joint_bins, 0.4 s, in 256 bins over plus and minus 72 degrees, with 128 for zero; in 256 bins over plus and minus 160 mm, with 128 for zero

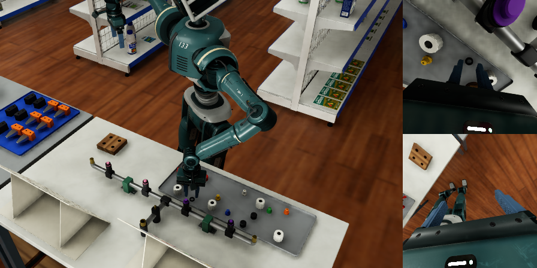R joints -11 113 36 129 -58 93 -131, 300 -296 1226, 0 0 -100, 0 -100 0, 110. L joints 81 94 -121 116 -109 54 -96, 264 441 884, 0 -1 -100, 83 -55 0, 31. Torso joints 506. Base. Camera 721 1441 2127, -34 -68 -65, -90 44 1

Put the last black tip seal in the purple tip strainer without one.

128 128 128 128 128 128 128 255 127 126 127 127 127 125 130 72 128 128 128 128
